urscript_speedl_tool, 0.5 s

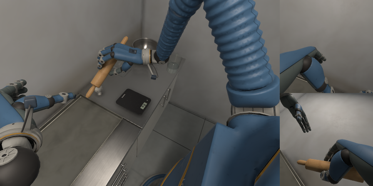R -174 505 606, -72 69 10, -69 -72 -2, 48, tips 27 36 198, 36 109 200, 7 110 200, -22 104 194. L -334 384 326, 9 49 87, 98 11 -16, 154, tips 26 17 196, 37 -167 199, 7 -168 200, -22 -169 194. Camera 828, 2 76 65, 100 -3 0

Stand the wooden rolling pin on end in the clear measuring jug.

speedl(in_tool([-0.175, -0.082, -0.135, 0.07, -0.31, -0.17]), a=5) # right
rq_move(201) # right
set_thumb([0.000, 0.000, 0.000]) # right
set_index([0.000, 0.000, 0.000]) # right
set_middle([0.000, 0.000, 0.000]) # right
set_ring([0.000, 0.000, 0.000]) # right
speedl(in_tool([0.001, 0.001, 0.001, 0.00, 0.00, 0.00]), a=5) # left
rq_move(0) # left
set_thumb([0.000, 0.000, 0.000]) # left
set_index([0.000, 0.000, 0.000]) # left
set_middle([0.000, 0.000, 0.000]) # left
set_ring([0.000, 0.000, 0.000]) # left
